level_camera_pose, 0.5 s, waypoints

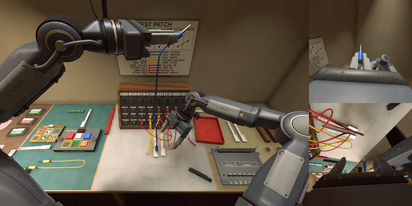R 66 558 373, -46 85 -27, 50 0 -87, 92. L 39 104 351, 92 10 38, 39 0 -92, 12. Base. Head 0 42. Camera 747, 0 67 74, 100 0 0
R516640343454585473550500413092 L510526338592510538539500408012 B500500500 E500500

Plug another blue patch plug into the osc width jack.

L510526338592510538539500408000 E499500
